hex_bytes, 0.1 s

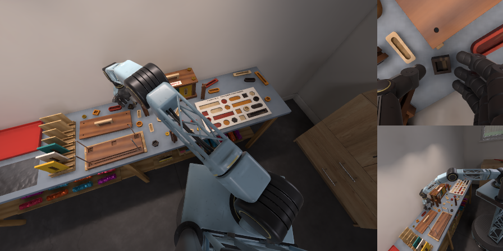R -409 890 670, 0 100 0, -92 0 38, 51, tips 0 -38 176, 30 36 178, 0 36 178, -30 36 178. Base. Camera 1722, 0 87 49, 100 0 0

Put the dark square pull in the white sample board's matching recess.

7F87FD823800800800A93800800800800800800800800800800800800800800800
